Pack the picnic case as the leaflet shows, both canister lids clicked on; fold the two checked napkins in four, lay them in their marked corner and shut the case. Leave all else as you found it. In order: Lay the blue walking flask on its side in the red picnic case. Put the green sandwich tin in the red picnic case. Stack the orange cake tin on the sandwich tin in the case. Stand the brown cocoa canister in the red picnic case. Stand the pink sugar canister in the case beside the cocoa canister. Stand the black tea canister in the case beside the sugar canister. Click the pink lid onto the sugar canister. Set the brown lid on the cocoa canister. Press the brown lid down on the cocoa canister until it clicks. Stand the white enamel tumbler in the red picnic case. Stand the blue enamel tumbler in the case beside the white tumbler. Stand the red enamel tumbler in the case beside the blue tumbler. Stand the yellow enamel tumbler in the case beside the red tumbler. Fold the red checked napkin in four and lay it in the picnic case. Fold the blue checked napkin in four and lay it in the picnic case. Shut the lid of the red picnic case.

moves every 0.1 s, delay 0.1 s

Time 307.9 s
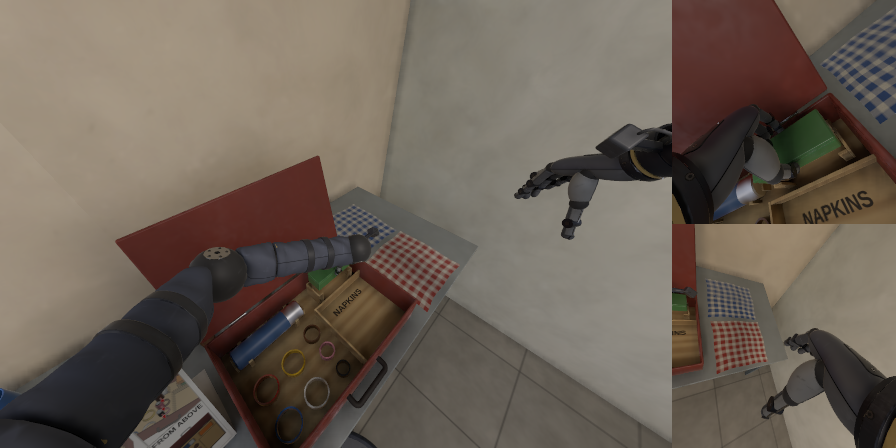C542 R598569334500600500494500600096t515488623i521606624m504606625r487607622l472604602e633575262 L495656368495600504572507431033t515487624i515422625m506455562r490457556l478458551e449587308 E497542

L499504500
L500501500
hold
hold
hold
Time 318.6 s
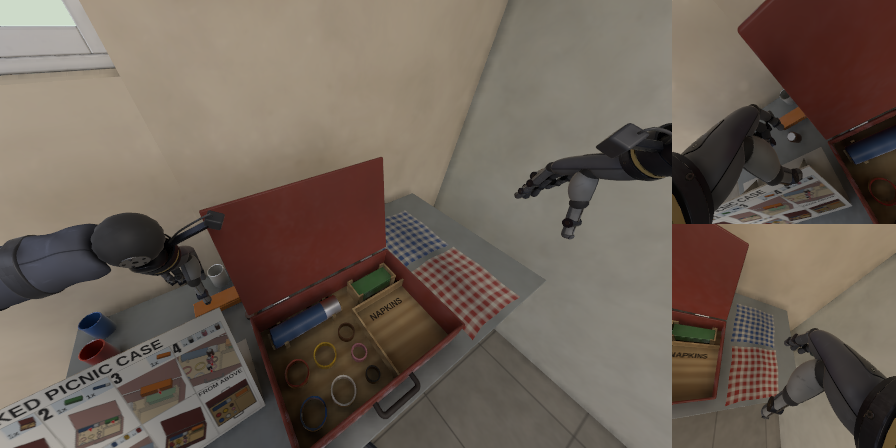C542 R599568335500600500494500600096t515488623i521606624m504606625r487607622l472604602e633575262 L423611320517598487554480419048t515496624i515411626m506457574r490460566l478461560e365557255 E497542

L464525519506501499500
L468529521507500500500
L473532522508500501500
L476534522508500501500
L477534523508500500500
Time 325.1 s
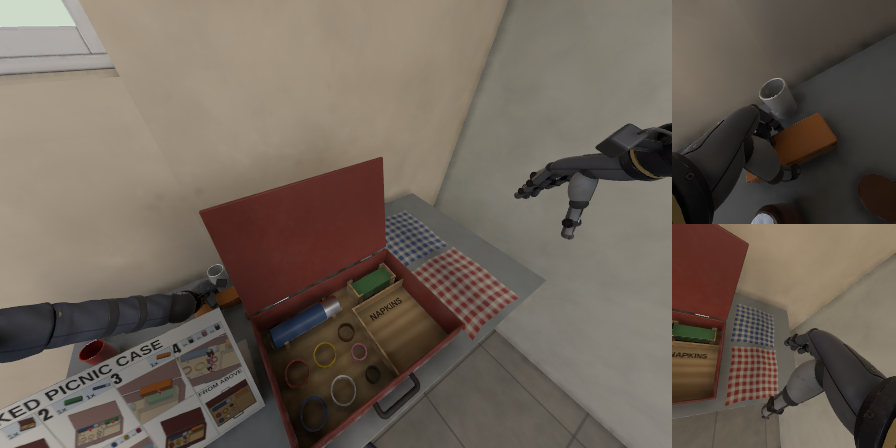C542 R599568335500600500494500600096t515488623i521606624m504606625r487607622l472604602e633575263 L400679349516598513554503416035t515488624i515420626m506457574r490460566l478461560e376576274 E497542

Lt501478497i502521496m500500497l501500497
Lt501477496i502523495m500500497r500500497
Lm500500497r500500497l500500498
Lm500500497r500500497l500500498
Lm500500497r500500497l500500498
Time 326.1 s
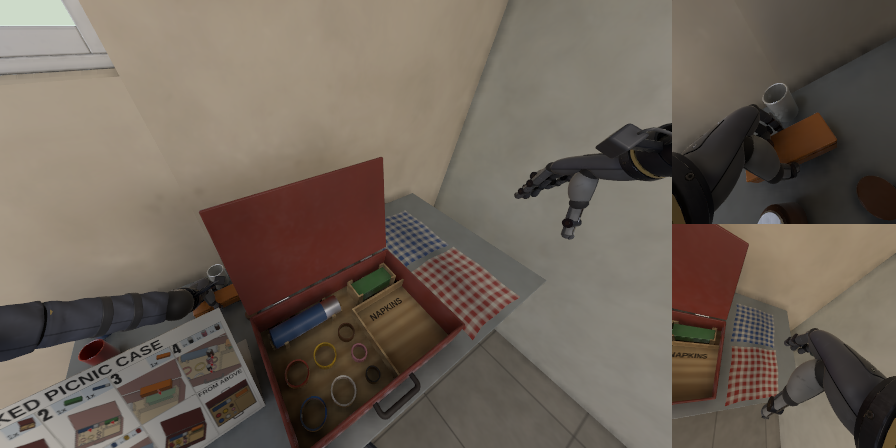C542 R599569334500600500494500600096t515488623i521606624m504606625r487607622l472604602e633575263 L399673349516598513554503416033t515486624i515421625m506456565r491459557l479460552e374572272 E497542

L493458495
L490455492m500499499r499499499l500499499
L492453487499502500500
L497454483497503500500
L503456479496504500500r500499499
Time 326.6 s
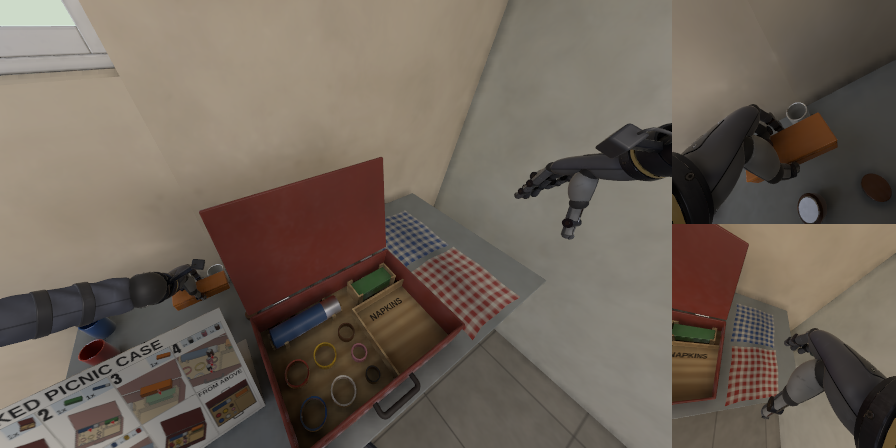C542 R599568334500600500494500600096t515488623i521606624m504606625r487607622l472604602e633575263 L396651345516598512553502415033t515486624i515421625m506455563r490458556l478458551e367562261 E497542

L508458476495505499500
L511459474494506499500
L512459474494506500500
L511459474494506500500
L512459474494506500500
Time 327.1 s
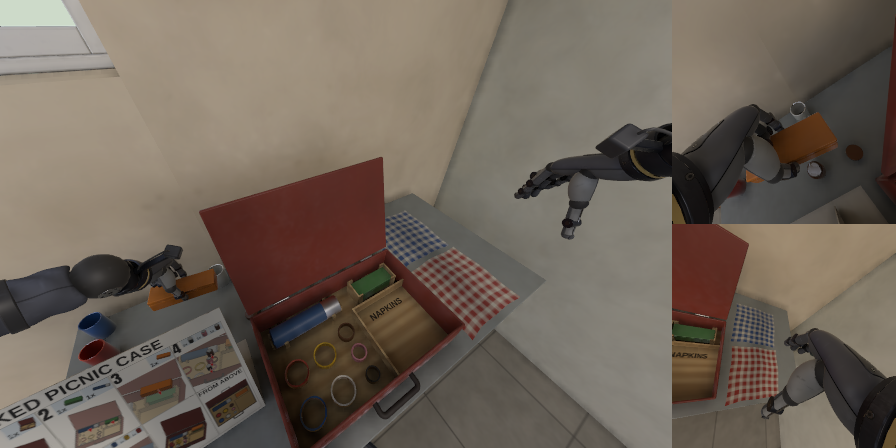C542 R599568335500600500494500600096t515488623i521606624m504606625r487607622l472604602e633575263 L401629331517599502544494411033t515486624i515421625m506455563r490457556l478458551e362557243 E497542

L515460475494505500500
L520462477494505500500
L527466480493505500500
L535471485493504500500
L542479492494503500500
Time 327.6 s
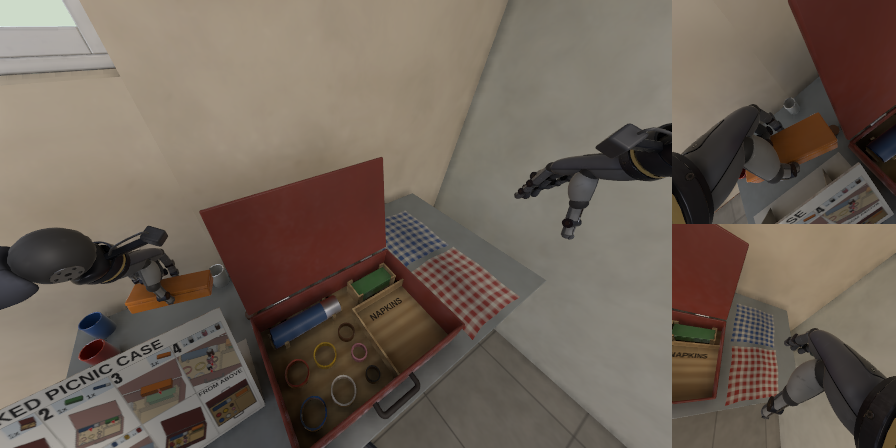C542 R599568335500600500494500600096t515488623i521606624m504606625r487607622l472604602e633575263 L414608318516598488535483408033t515486624i515421625m506455563r490457556l478458551e362555238 E497542

L547487498494502500500e508478544
L549495504495501500500e513477552
L549500507497500500500e520477555
L550505509
L548507511499499500500
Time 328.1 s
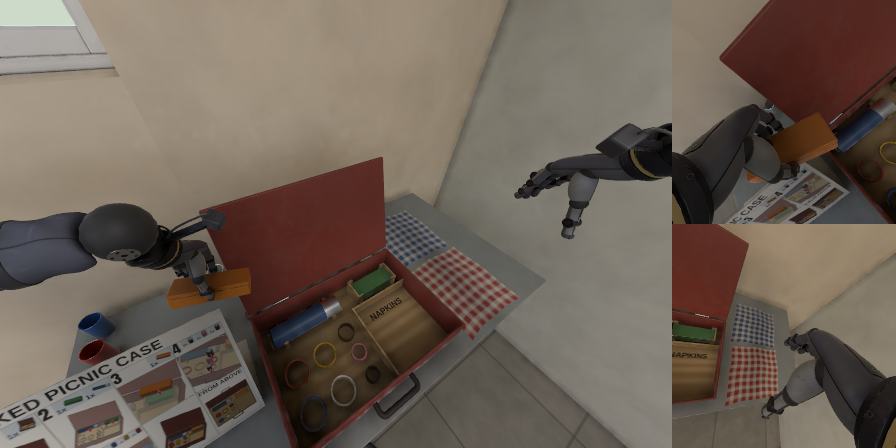C542 R598568334500600500494500600096t515488623i521606624m504606625r487607622l472604602e633575263 L440605319516597481534477409033t515486624i515421625m506455563r490457556l478458551e370544265 E497542

L547509513500498500500
L546511515501498500500
L545513517503498499500e539498545
L543515518504497499500e539499540
L542516518504497500500
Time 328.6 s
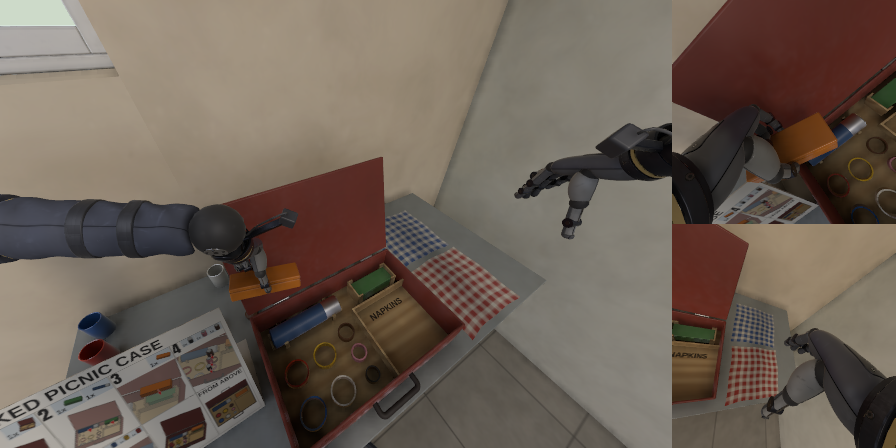C542 R598568334500600500494500600096t515488623i521606624m504606625r487607622l472604602e633575263 L464612328517597484537479410033t515486624i515421625m506455563r490457556l478458551e390541291 E497542

L541517519505497500500
L541517520505497500500
L541517520505497500500
L541518520506496500500e545512523
L541518520506496500500e544511519
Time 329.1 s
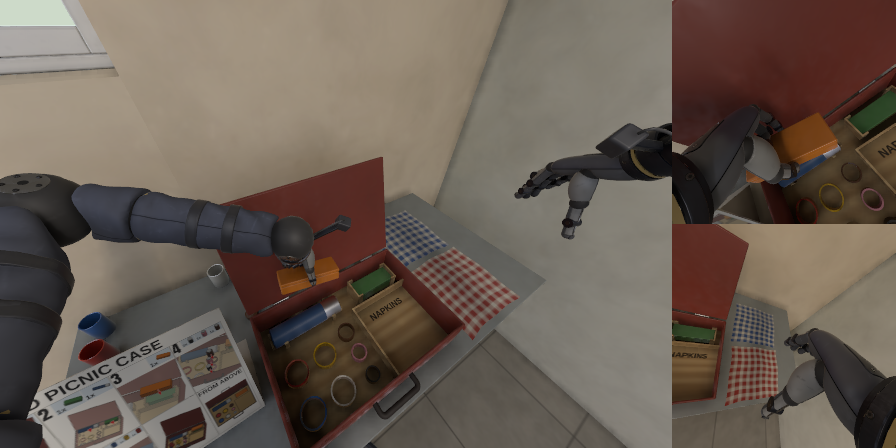C542 R599568334500600500495500600096t515488623i521606624m504606625r487607622l472604602e633575263 L485621338517598492542486410033t515486624i515421625m506455563r490457556l478458551e408546305 E497542

L541517519505497500500e546515516
L540517519505497500500e543515512
L540517520506497499500e544516509
L540518520506496500500e546518507
L540517520505496500500e547521503
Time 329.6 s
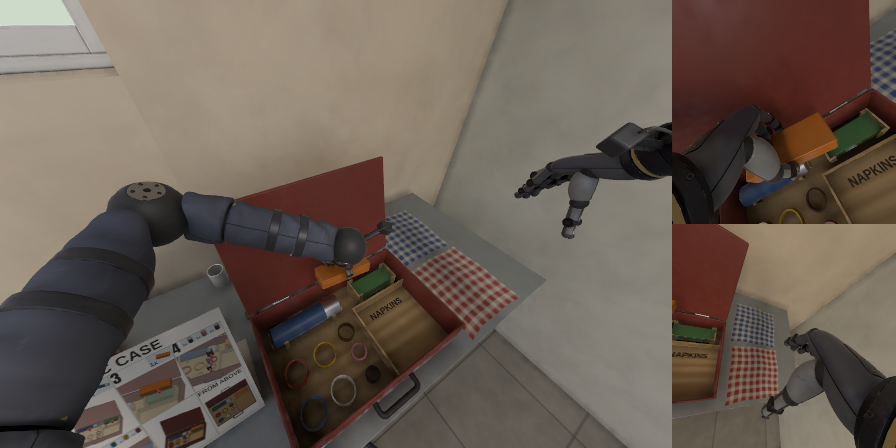C542 R599568334500600500494500600096t515488623i521606624m504606625r487607622l472604602e633575263 L509632350517599504549495413033t515486624i515421625m506455563r490457556l478458551e439556314 E497542

L540518519505497500500e543532499
L536519518505498500500t503477496e536539495
L530521517504498500500e531541491
L522523514503498499500e525540489
L515525512503498499500e520536488
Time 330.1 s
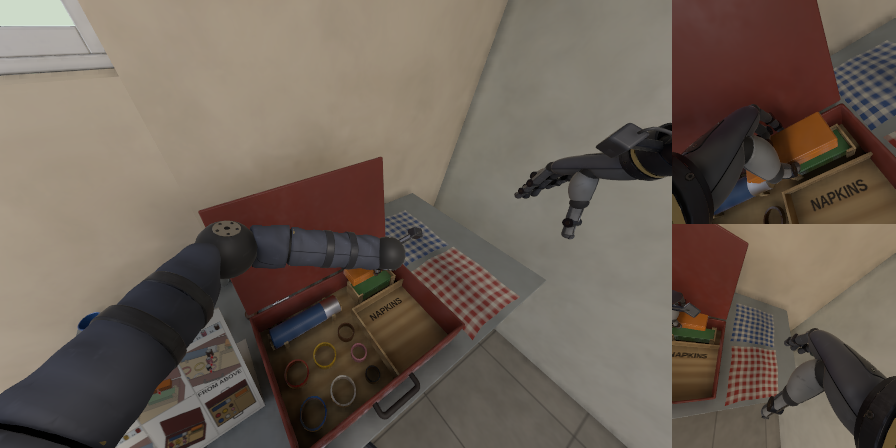C542 R598568334500600500494500600096t515488623i521606624m504606625r487607622l472604602e633575262 L527643360516598511553501415033t516486624i515421625m506455563r490457556l478458551e458576311 E497542

L509526510502499500500e515532487
L505524508e512526488
L501515505
hold
hold
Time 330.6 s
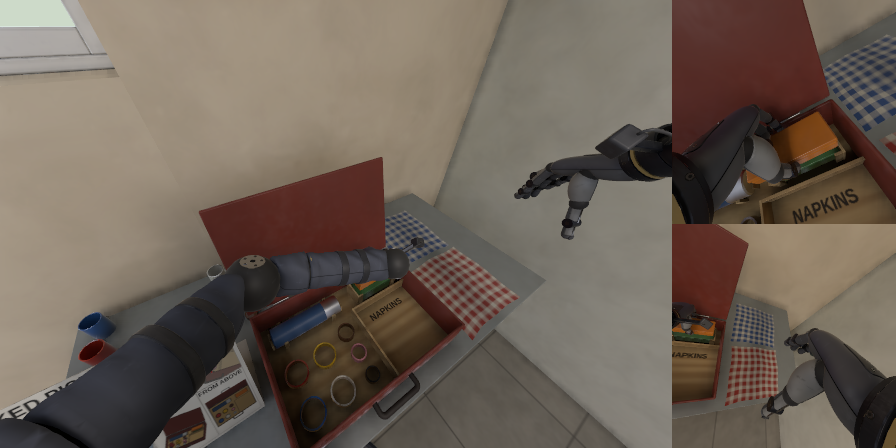C542 R598569334500600500494500600096t515488623i521606624m504606625r487607622l472604602e633575262 L531653363516598513553502415033t516486624i515421625m506455563r490457556l478458551e464586306 E497542

hold
hold
hold
L500501500
L500503500
L501504501
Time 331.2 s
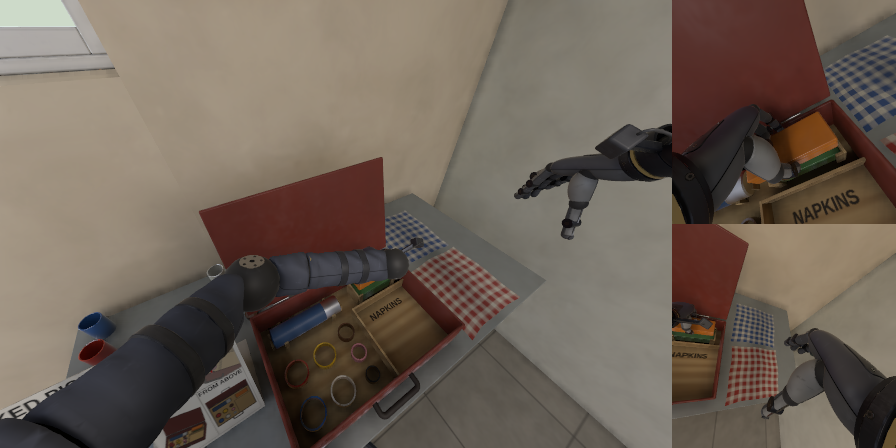C542 R598569334500600500494500600096t515488623i521606624m504606625r487607622l472604602e633575262 L530654364516598513553503415033t516486624i515421625m506455563r490457556l478458551e464587306 E497542

L501504501e502507497
L500505501
L500505501
L501504502
L501504501t500477496
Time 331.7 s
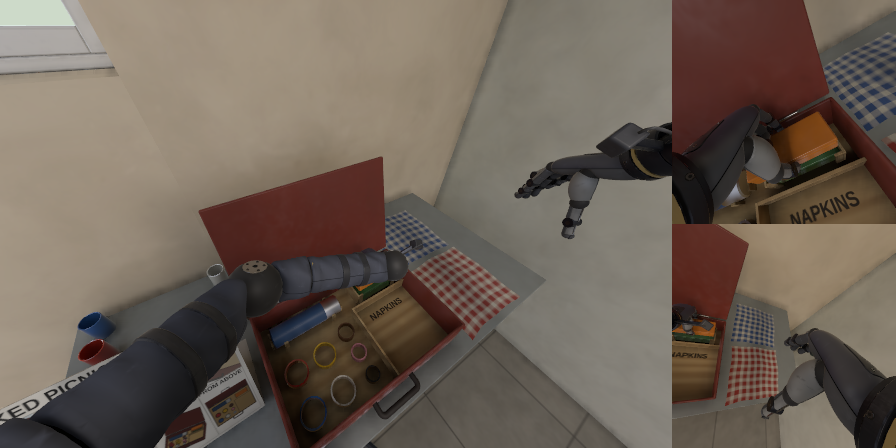C542 R598568334500600500494500600096t515488623i521606624m504606625r487607622l472604602e633575263 L531656364516598513553503415033t516486624i515421625m506455563r490457556l478458551e465589304 E497542

L500505501e502506496
L500505501e502507496
L500505501e503506496
L501504501e503505497
L501504501e503505497
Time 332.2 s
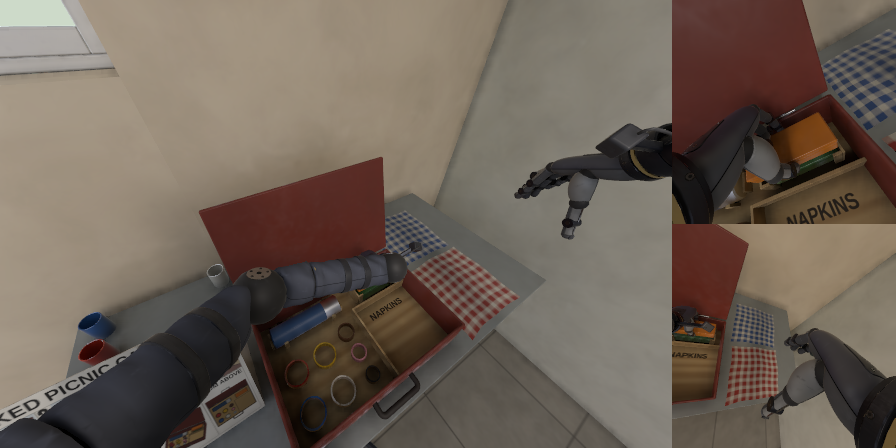C542 R598569334500600500494500600096t515488623i521606624m504606625r487607622l472604602e633575262 L531660365516598513553502415033t515486624i515421625m506455563r490457556l478458551e467592302 E497542

L500505500e502506496
L500505500e502506496
L500505500
L500505500
L500504500
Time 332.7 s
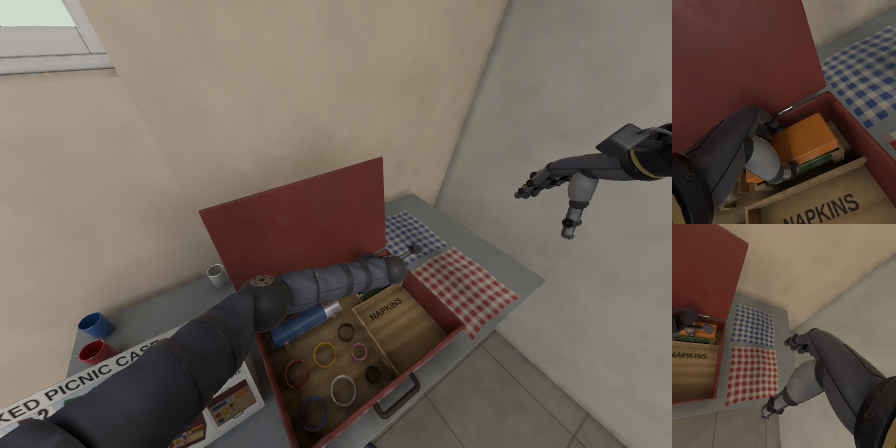C542 R598568334500600500494500600096t515488623i521606624m504606625r487607622l472604602e633575263 L531662366516598513553502415033t515486624i515421625m506455563r490457556l478458551e468595301 E497542

L500504499
L500504499
L500504500
L500504500t503477496
L499504500
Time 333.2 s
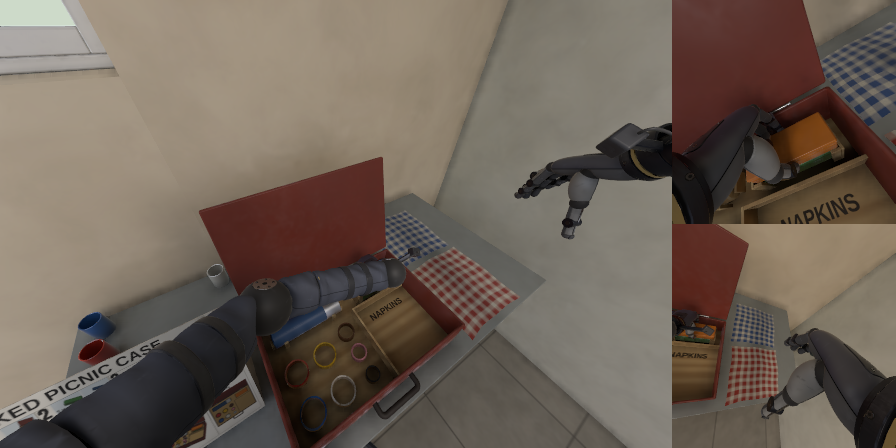C542 R598568334500600500494500600096t515488623i521606624m504606625r487607622l472604602e633575263 L532665366516598513553503415033t515486624i515421625m506455563r490457556l478458551e469596300 E497542

hold
L500499500
hold
hold
hold
hold
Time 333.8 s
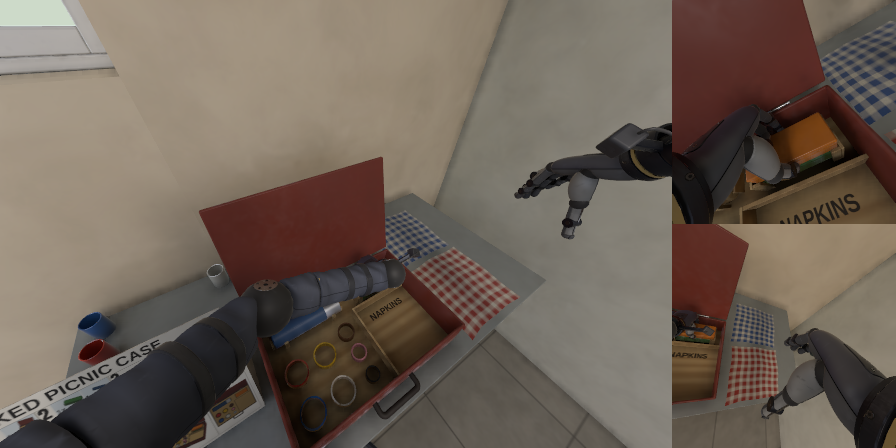C542 R599568335500600500494500600096t515488623i521606624m504606625r487607622l472604602e633575263 L532665366516598513553503415034t515487624i515421625m506455563r490457556l478458551e469596300 E497542

hold
Lt502478496i502521496
L500500500t501489499i501510499
Lt500501500i500499500
Lt500502500i500498500
Lt500503500i500498500
Lt500504500i500497500
hold
Lt500502500m500500502r500501501l500501501
Lm500501506r500503503l500500503
Lt500499500m500502507r500502506l500501503
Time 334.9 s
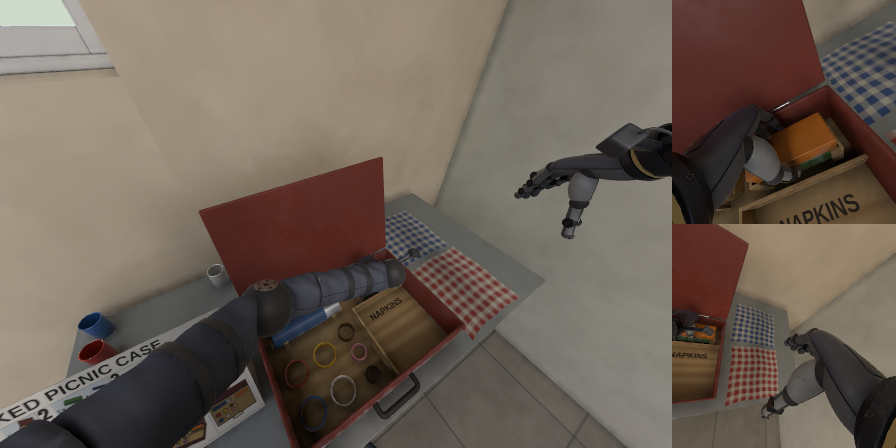C542 R598568335500600500494500600096t515488623i521606624m504606625r487607622l472604602e633575263 L532665366516598513553503415041t515492624i515416625m506455563r490458556l478459551e469596300 E497542

Lm500501507r500501504l501502506
Lm500500505r500500503
Lm500499504r500499504l500500503
Ll500500502
Lm500500501r500499503
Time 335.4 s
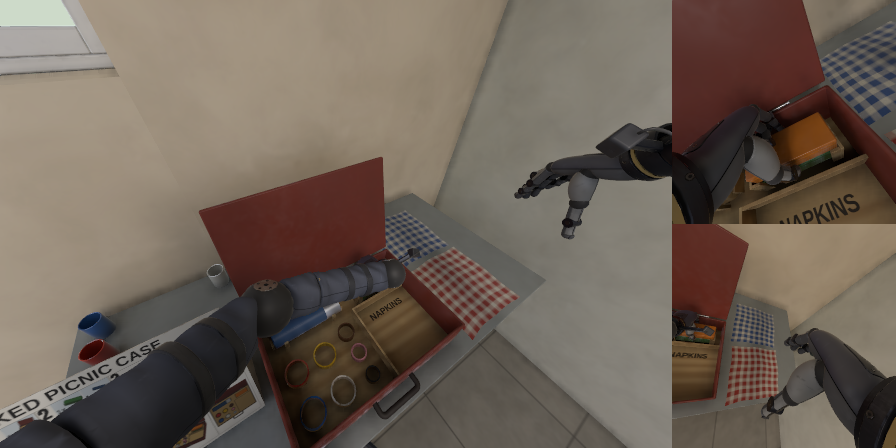C542 R598568335500600500494500600096t515488623i521606624m504606625r487607622l472604602e633575263 L532665366516598513553503415040t515491624i515416625m506456573r490460563l478460558e469596300 E497542

Lr500500502
L499500499l501500501
hold
hold
hold
L500492500
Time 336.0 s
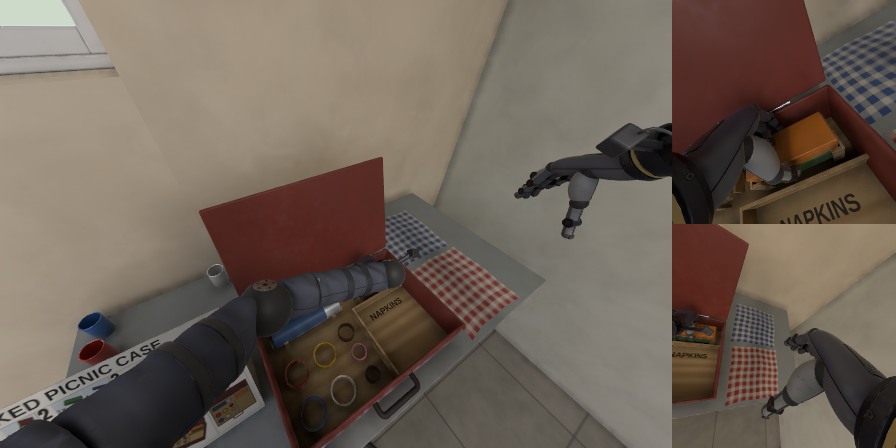C542 R598568335500600500494500600096t515488623i521606624m504606625r487607622l472604602e633575263 L531666365516598513553503415040t515491624i515416625m506456574r490459566l479461560e469596300 E497542

L500483499
L499473498
L498469496
L498479497
hold
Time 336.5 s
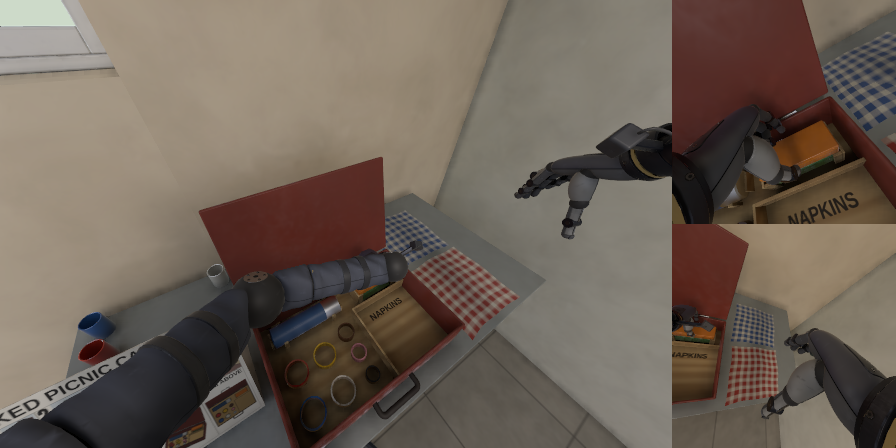C542 R598568335500600500494500600096t515488623i521606624m504606625r487607622l472604602e633575263 L531655364516598513553503416040t515491624i515416625m506456574r490459566l479461560e464593303 E497542

hold
hold
L500500500
hold
L496490496
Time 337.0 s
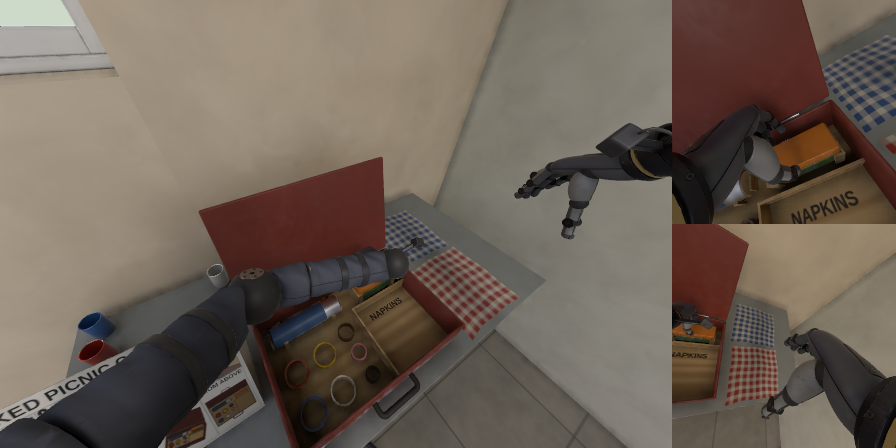C542 R598568334500600500494500600096t515488623i521606624m504606625r487607622l472604602e633575263 L531654364516598513553503415040t515491624i515416625m506456574r490459566l479461560e464592303 E497542

L491473490e480490509
L484462484500502500500e469486513
L477461481500504501500e462485512
L470466479499508501500
L464472479499512502500
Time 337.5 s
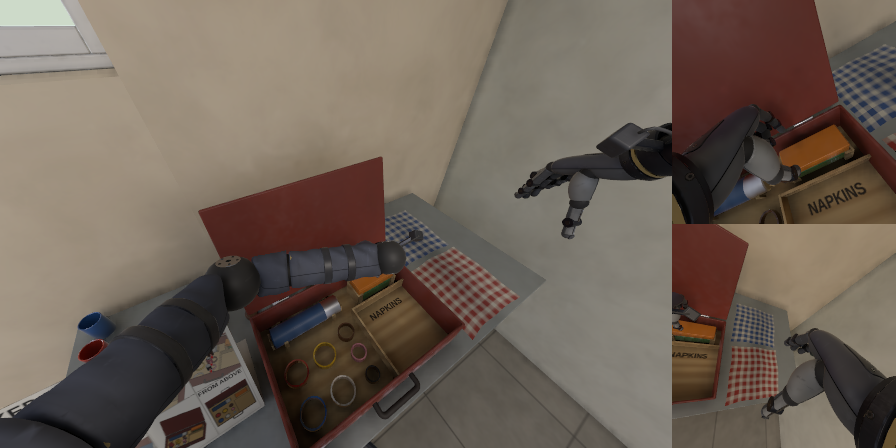C542 R598568335500600500494500600096t515488623i521606624m504606625r487607622l472604602e633575263 L523638357516598513550503413040t515491624i515416625m506456574r490459566l479461560e447586309 E497542

L460478480499515502500
L459483481499516502500e443488497
L458485481498517502500e443485493
L459485481498517502500e444484489
L460485481499517502500
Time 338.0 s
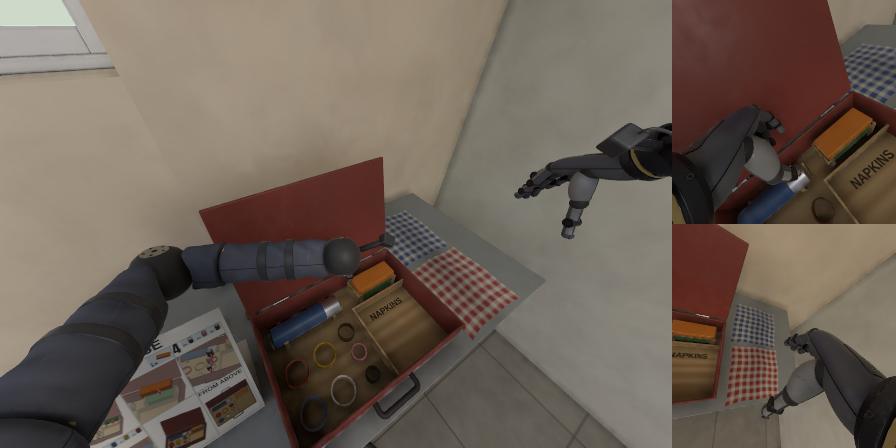C542 R599568335500600500494500600096t515488623i521606624m504606625r487607622l472604602e633575262 L502628346516598507523503403040t515491624i515416625m506456574r490459566l479461560e417580306 E497542

L460486481499517502500
L460485482498517502500
L459485482498517502500
L459485481499517502500e452479467
L460485481499517502500
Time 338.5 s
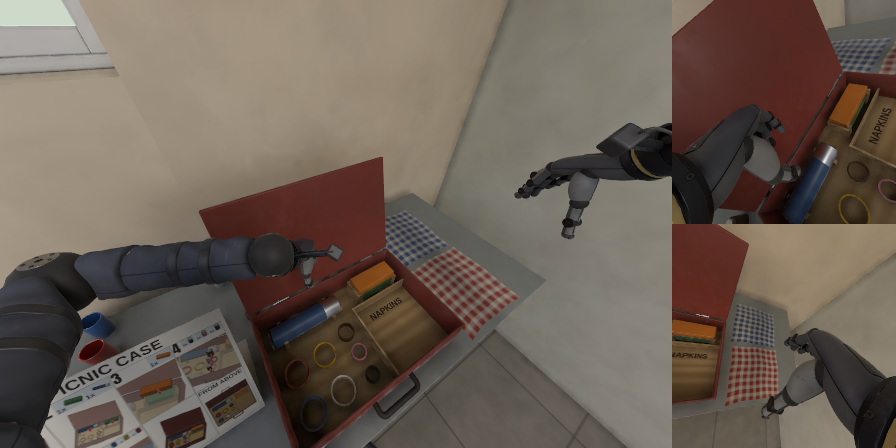C542 R599568335500600500494500600096t515488623i521606624m504606625r487607622l472604602e633575262 L480620336513599500492502400040t515491624i515416625m506456574r490459566l479461560e389571291 E497542

L461485481498517502500
L460485482498517502500
L460486483499517502500
L459487482499517502500
L459487482499517502500
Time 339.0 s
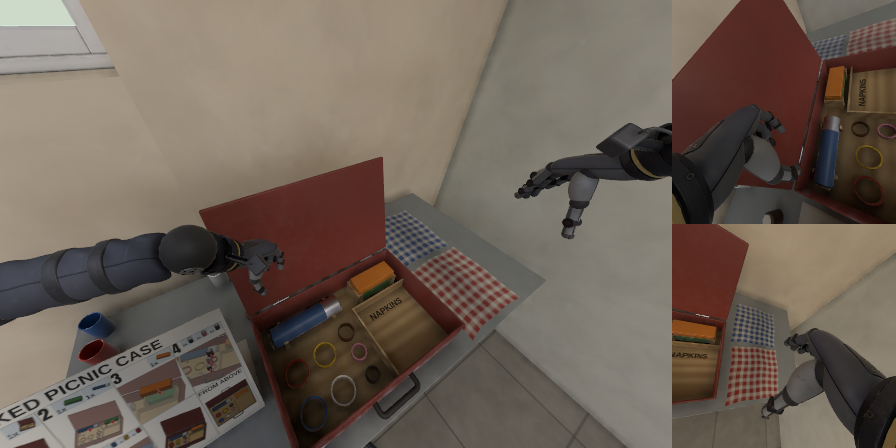C542 R599568335500600500494500600096t515488623i521606624m504606625r487607622l472604602e633575262 L460612327509599495464499407040t515491624i515416625m506456574r490459566l479461560e373564273 E497542

L458488483500517503500
L458493486500517503500
L457498489500517503500
L457507494501517503500
L458519500502516503500
